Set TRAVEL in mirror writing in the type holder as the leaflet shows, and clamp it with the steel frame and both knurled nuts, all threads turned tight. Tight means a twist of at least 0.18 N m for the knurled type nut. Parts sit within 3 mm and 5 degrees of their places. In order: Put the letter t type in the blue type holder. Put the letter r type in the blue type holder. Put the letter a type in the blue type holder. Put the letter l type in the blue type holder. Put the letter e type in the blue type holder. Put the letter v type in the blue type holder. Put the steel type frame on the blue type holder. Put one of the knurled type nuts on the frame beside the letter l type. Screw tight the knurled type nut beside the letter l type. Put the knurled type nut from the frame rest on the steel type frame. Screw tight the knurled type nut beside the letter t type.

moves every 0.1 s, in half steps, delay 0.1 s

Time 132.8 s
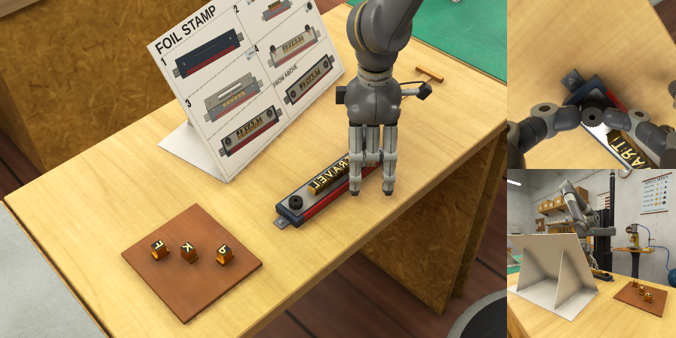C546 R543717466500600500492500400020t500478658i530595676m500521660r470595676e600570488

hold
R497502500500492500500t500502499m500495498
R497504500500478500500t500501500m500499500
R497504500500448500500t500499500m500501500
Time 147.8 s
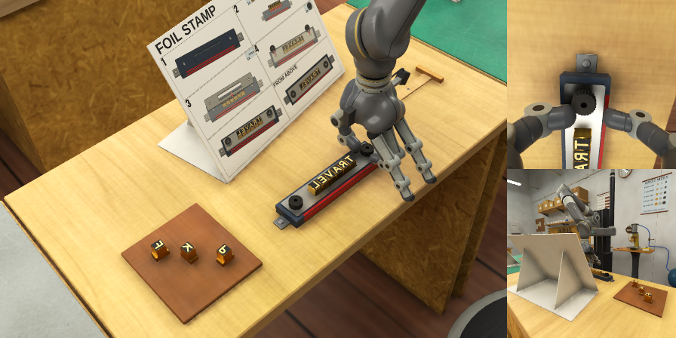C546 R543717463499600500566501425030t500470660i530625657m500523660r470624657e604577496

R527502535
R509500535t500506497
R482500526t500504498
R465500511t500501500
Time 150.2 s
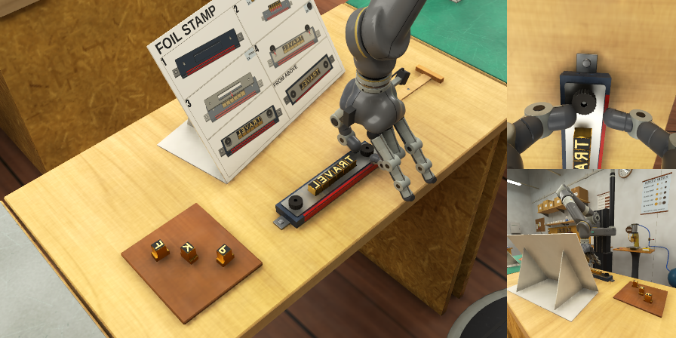C546 R543717463499600500567501425030t500470660i530625657m500523659r470624657e604576496

R528504536t500504498
R514502535t500505498
R500500521t500504498
Rt500501500
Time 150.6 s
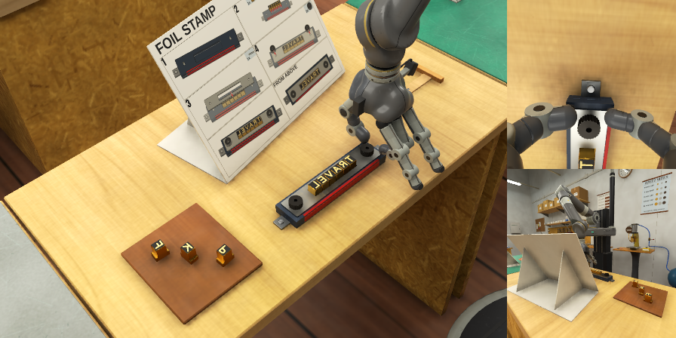C546 R546717470500600500566500425027t500473658i530625657m500524660r470624657e608576499

hold
hold
R484500506
R467500505
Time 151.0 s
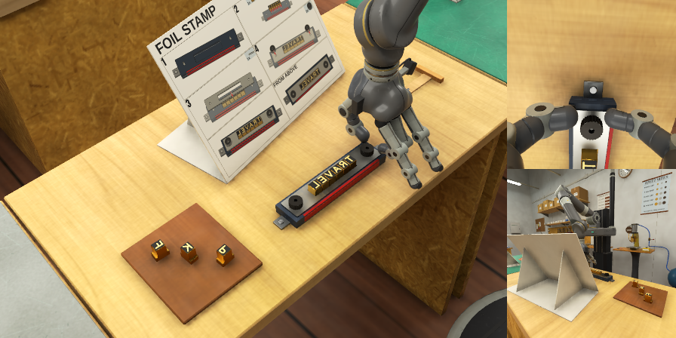C546 R545717470500600500566500425027t500474658i530625657m500524660r470624657e607577499

R464500492e482518494
R459500474e477514488
R464502457e470508481
R486502462m500490498e477496480
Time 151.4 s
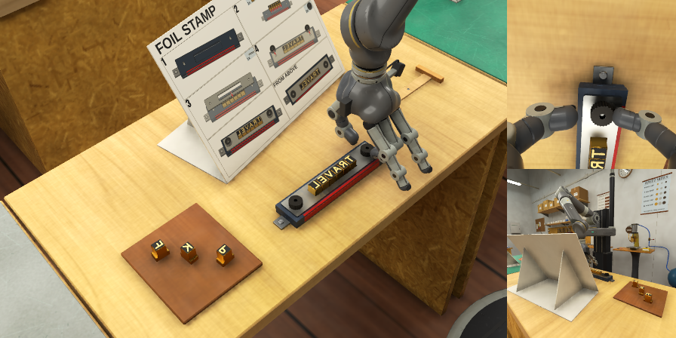C546 R538718466500600500567500425032t500474658i530625657m500529661r470624657e603580497

R518500474m500493498e495486488
R536498490m500498500e510484499
R538498507m500501500e521486509
R535502523e526490515
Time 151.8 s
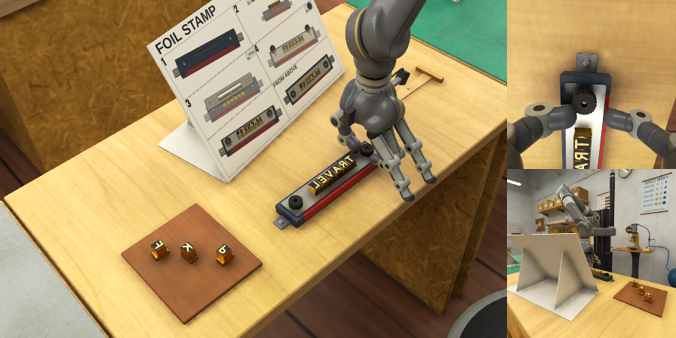C546 R542717463499600500567501425030t500470659i530625657m500523660r470624657e604577496

R531502539e527498519
R514502538t500505498e518506518
R484500524e503512510
R464502510t500501499
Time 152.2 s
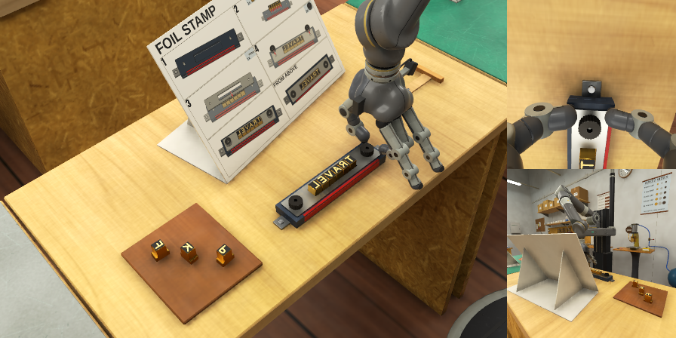C546 R545717470500600500566500425028t500473658i530625657m500524660r470624657e607577499

R462500493
R462498477
R469500461m500492498
R487500464m500489497
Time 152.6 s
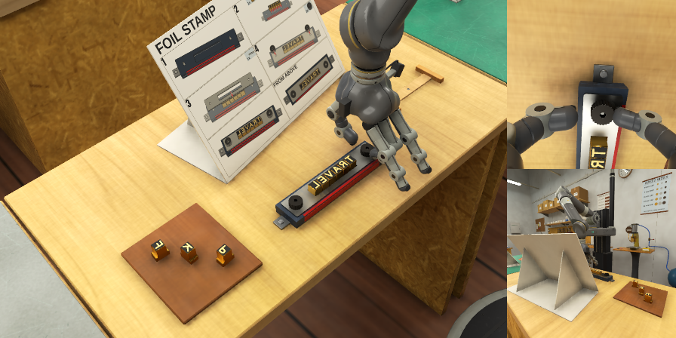C546 R538717466500600500567500425032t500474657i530625657m500528661r470624657e603579496

R519500476t500500501
R536498490m500499500
R538500507e520490512
R535502523t500501499m500502500e527494519
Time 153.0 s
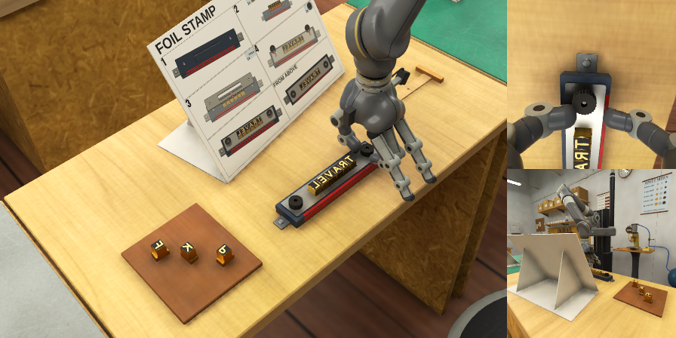C546 R543717463499600500567501425030t500470659i530625657m500523660r470624657e603576496

R528502536t500504498
R513502536m500501500
R484502524
R465502511t500501500
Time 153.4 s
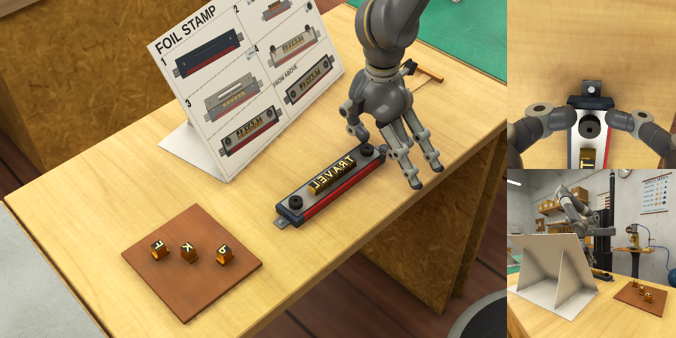C546 R545718470500600500566500425028t500473658i530625657m500524660r470624657e607577499

R462500493
R461498476
R469500461m500492498
R487500464m500489498
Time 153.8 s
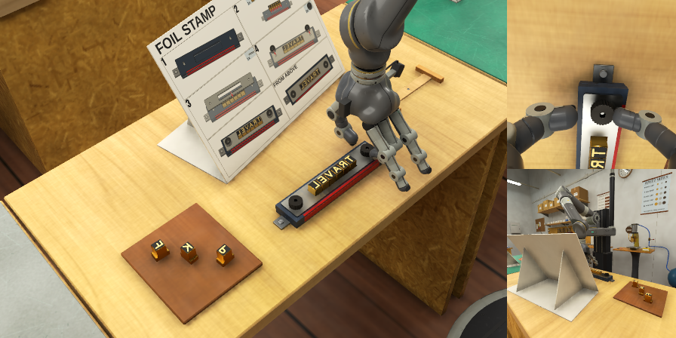C546 R538718466500600500567500425031t500474658i530625657m500528661r470624657e602579496

R519500476e498492494
R536498490m500499500
R536498508m500502500
R535502523t500501499
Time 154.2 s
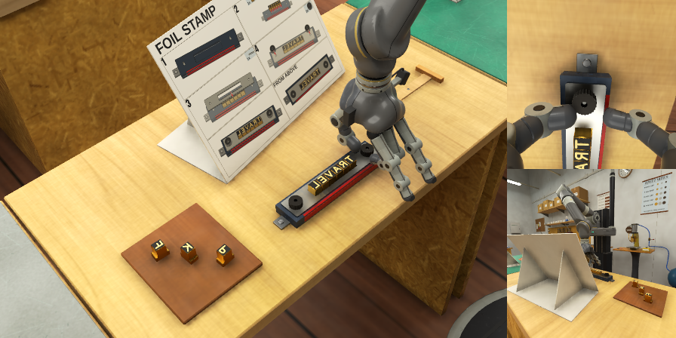C546 R543717463499600500567501425030t500470659i530625657m500523660r470624657e603576496

R523502530t500503498
R504502526t500505498
R492502515
Rt500501500
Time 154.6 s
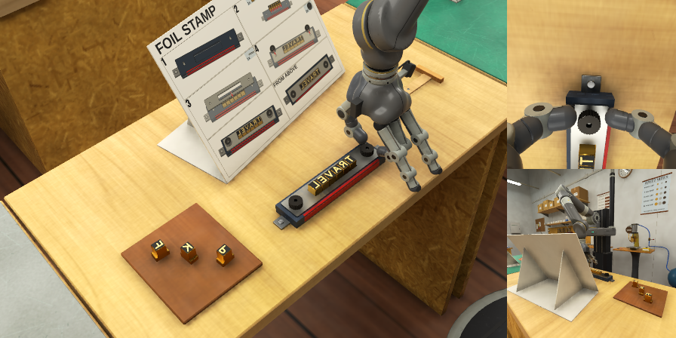C546 R545718468500600500566500425028t500473658i530625657m500525660r470624657e606577498

hold
hold
hold
R491498492500498500500
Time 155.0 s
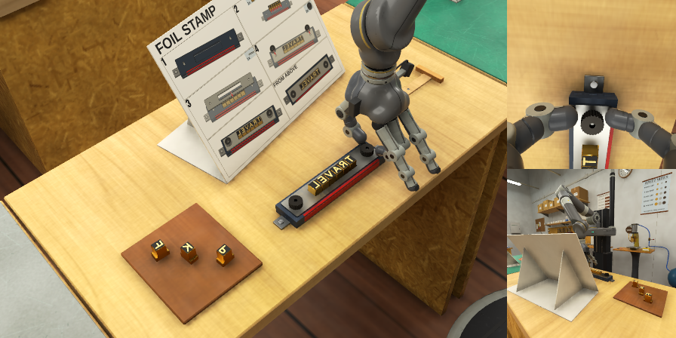C546 R545718468500600500566500425028t500474658i530625657m500525660r470624657e606577498

R484496485500492500500
R488498489500464500500e499518508
R495500497500434500500e512528524
R501500502500422500500
